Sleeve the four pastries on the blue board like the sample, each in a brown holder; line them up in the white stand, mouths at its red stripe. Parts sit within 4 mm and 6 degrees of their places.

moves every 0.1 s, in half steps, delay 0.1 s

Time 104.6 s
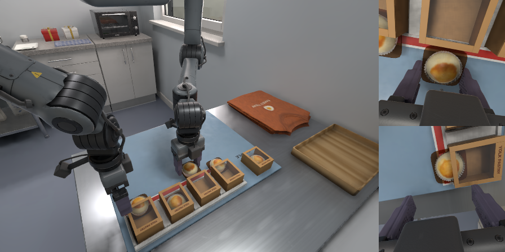C537 R454615321501600500551500414094e396500311 L500628354500600500414500449061e503558442

L515502476
L512500479
L508500487
L506500494500500500513
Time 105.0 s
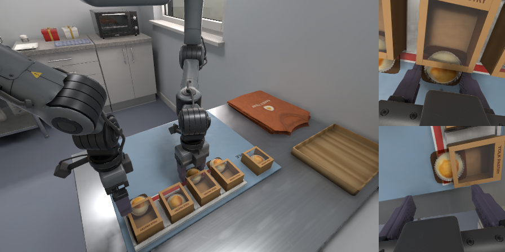C537 R454615321501600500551500414094e396500311 L503628349500600500414500449061e504558438

L505500496
L501500497
L499500498
hold
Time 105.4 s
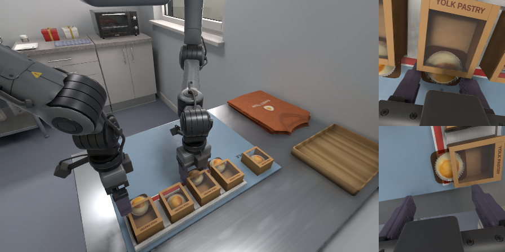C537 R454615321501600500551500414094e396500311 L504628348500600500414500449061e504557437

hold
hold
hold
L500476500
L500452500500504500500
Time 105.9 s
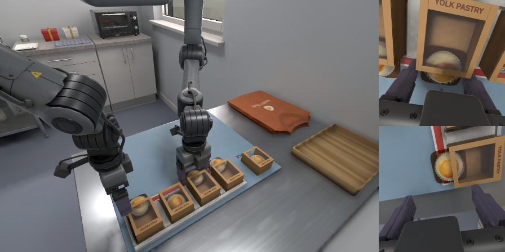C537 R454615321501600500551500414094e396500311 L503626348500600500414500449074e504557437

L501440502500524500500
L499442503500550500520
L499460503502570499500
L499482503501582496500
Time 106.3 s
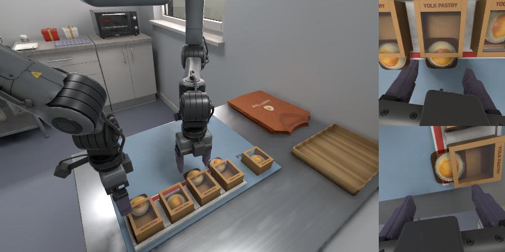C537 R454615321501600500551500414094e396500311 L503615348500600500404500474074e505558439

L503494501500586487500
L504494501497584478500
L507492495489580468500
L506492494481574462500
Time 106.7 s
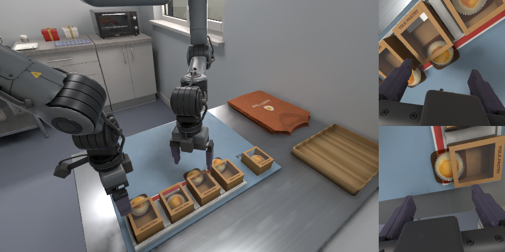C537 R454615321501600500551500414094e396500311 L504613348515598492412517543094e517557440

L504492494475566464500
L501492491472558469500
L499494492472548476500
L500494494477538483500
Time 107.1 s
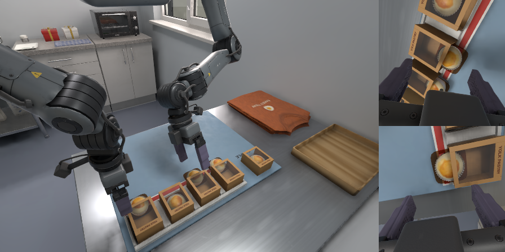C537 R454615321501600500551500414094e396500311 L504612347529590466443544569094e538551439

L501496496484526491500
hold
L498500501498502501500
hold
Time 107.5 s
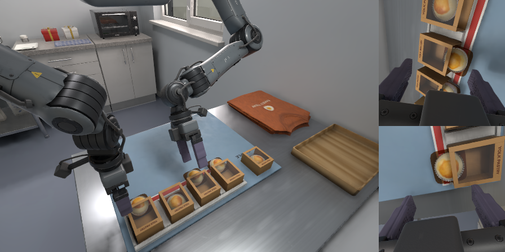C537 R454615321501600500551500414094e396500311 L504611346528584453457555572094e553541432

hold
L501520497
L501542497
L502548495
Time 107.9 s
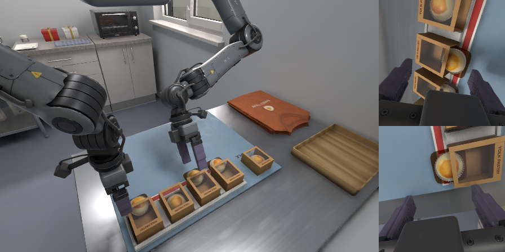C537 R454615321501600500551500414094e396500311 L505616346528584453457555572094e552541430

L506542492
L508526487
L511512483
L512502479
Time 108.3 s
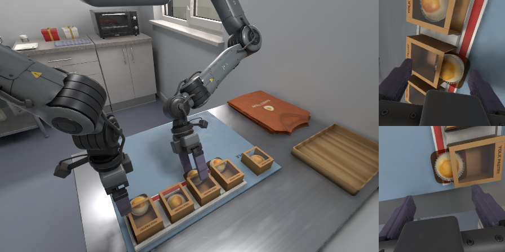C537 R454615321501600500551500414094e396500311 L506622344528584453457555572094e551541428

L513500476
L514500474
L519500470
L519498468
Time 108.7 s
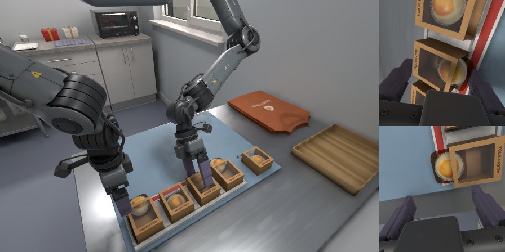C537 R454615321501600500551500414094e396500311 L510622337528584453457555572094e549542427

L517498471
L512500481
L507500489
L502500495
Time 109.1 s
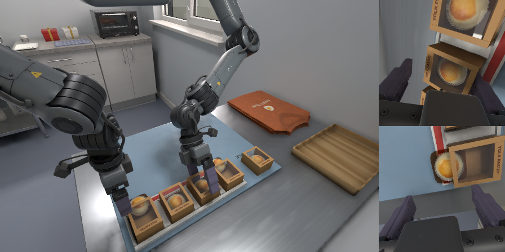C537 R454615321501600500551500414094e396500311 L512622333528584453457555572094e548542425

hold
hold
hold
R518494509492500496500 L491484516
R536488513479500488500 L481466536
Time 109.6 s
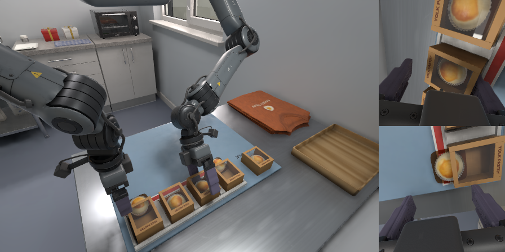C537 R454615321501600500551500414094e396500311 L513622333528584453457555572094e548542425

R541490509457498475500 L482454559
R532490501441498463500 L495452572
R523488498444500467500e477514506 L535468577
R514488497457502475500e501504502 L573490576
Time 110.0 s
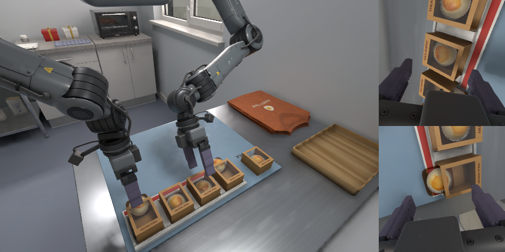C537 R462613322518594471549466420094e393503313 L510612344528584453457555572094e554541433

R511492496476502485500 L579498562
L555500542
L524500521
hold
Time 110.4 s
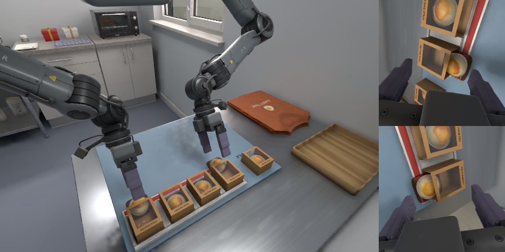C537 R464611322528584453543445428094e393503313 L524611358528584453457555572094e567533446

R500500500 L502500499
hold
R501504502 L500504500
R501522502e499514504 L500522500
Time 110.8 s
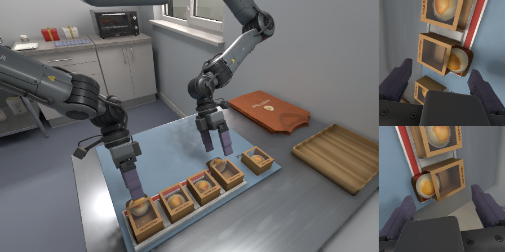C537 R464611322528584453543445428094e393503313 L525611358528584453457555572094e567533446

R500540500e498530511 L501540497
R501548497e497538516 L505546496
R506544492500498500500e497534516 L507542491
R510526486 L510526486
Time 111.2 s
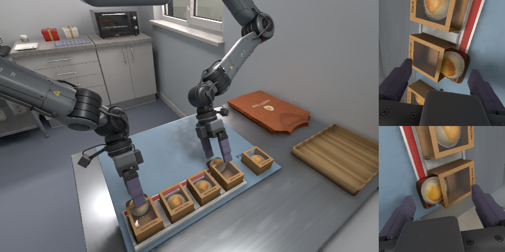C537 R464621321528584453543446428094e393511316 L526620357528584453457555572094e565534443

R512508481 L510512482
R514500478 L512502479
R514500478 L514500478
R516500473 L516500473
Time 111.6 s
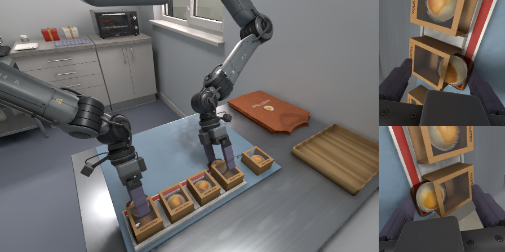C537 R467622317528584453543445428094e394511316 L528622353528584453457555572094e564535441

R519500468 L519500468
R519498468 L519500468
R516500473 L515498471
R512500481 L510498480500502500500
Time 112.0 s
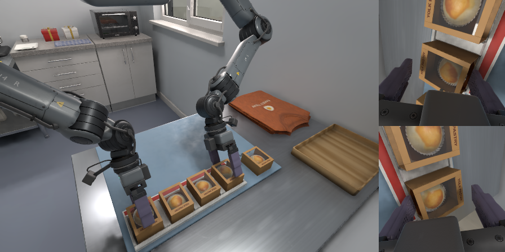C537 R471622311528584453543445428094e395511316 L532622347528584453457555572094e563535440

R506500487 L509500488
L505500496
hold
hold
R494486513 L491484516
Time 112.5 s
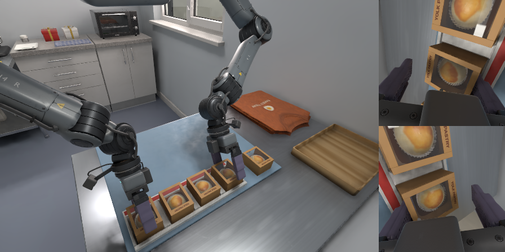C537 R472622309528584453543446428094e396511316 L533622345527584453458555572094e562535438

R485472529e483484493 L481468532
R475460543503500501500e474480492 L470456548503496501500
R470456548505502502500 L467450556506492504500e503504539
R477466538513506508500 L470458547512488509500e480524541
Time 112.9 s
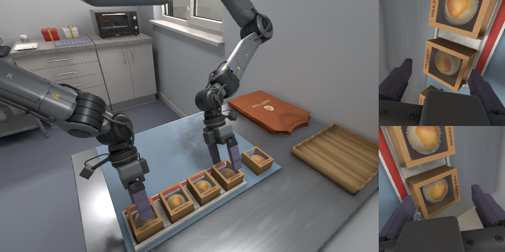C537 R469616314528584454544446428094e393509315 L530616351528584454457554572094e564535443

R486484526521508512500 L478470535517482511500
R488490519524508513500e508500499 L483476529517478513500
R485490518526508514500e525486491 L481478530517476513500
R486486522526512514500e526486491 L484478533517476513500
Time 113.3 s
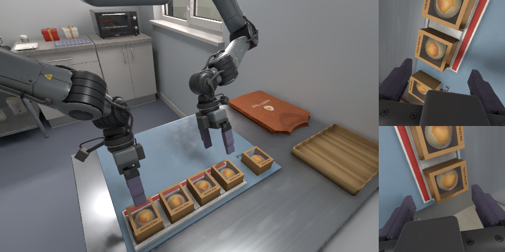C537 R464611322518592467543462418094e391507315 L524607361525591468442541570094e545549456

R476476534531524515500e520492495 L483476536519474517500
R470466548532536514500 L482480538519474519500
R471466540511536507500 L486490526514482510500
R483474525489526500500 L496496508505494502500
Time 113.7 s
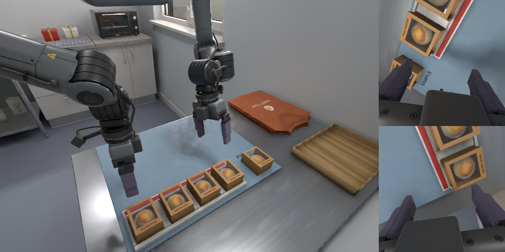C537 R459605329505599484527484405094e393506314 L520602368517597484425523562094e511559460

R498486513488514496500
hold
R497500499
hold
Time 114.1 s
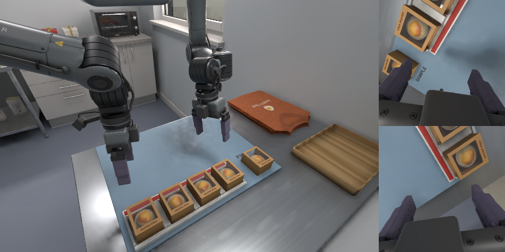C537 R458602332505597478518477404094e394507314 L520602369517597485425523562094e511559460

hold
hold
hold
hold
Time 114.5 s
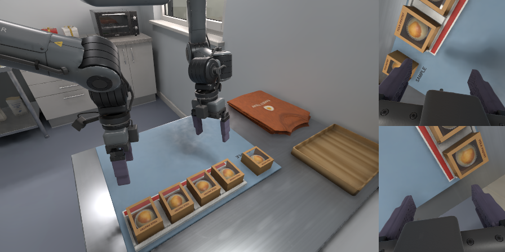C537 R457602332505597478518477404094e394506314 L520602369517597485425523562094e511559460

hold
hold
hold
hold
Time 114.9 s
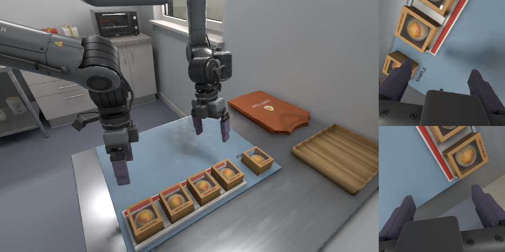C537 R457602332505597478518477404094e394506314 L520602368517597485425523562094e511559460

hold
hold
hold
hold
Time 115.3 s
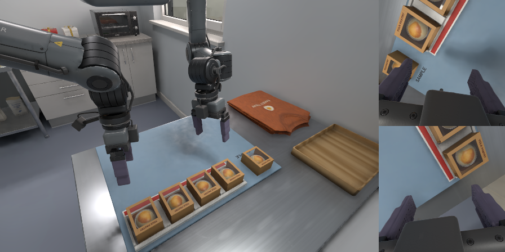C537 R457602332505597478518477404094e394506314 L520602368517597485425523562094e511559460

done
